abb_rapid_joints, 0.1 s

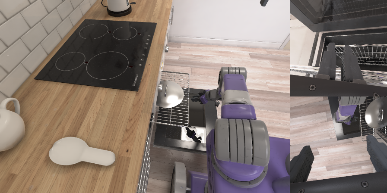R joints -45 44 -9 35 -11 114 35, 425 58 1211, 0 0 -100, 0 100 0, 94. L joints -5 100 -10 60 -90 48 147, 548 186 525, 32 59 -75, -88 47 0, 15. Torso joints 149. Camera -166 368 1426, 60 15 -79, 18 -98 -4
T_ROB_R: MoveAbsJ [-44.9,43.8,-8.5,34.8,-10.7,113.9,34.7], vmax, fine, tool0;
T_ROB_R: g_MoveTo 94.0;
T_ROB_L: MoveAbsJ [-5.4,100.0,-9.6,60.4,-89.5,48.3,147.2], vmax, fine, tool0;
T_ROB_L: g_MoveTo 14.8;
Set_torso [148.8];

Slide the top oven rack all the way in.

T_ROB_R: MoveAbsJ [-44.9,43.8,-8.5,34.7,-10.7,114.0,34.7], vmax, fine, tool0;
T_ROB_L: MoveAbsJ [-4.6,99.3,-10.5,61.6,-90.3,47.1,147.8], vmax, fine, tool0;
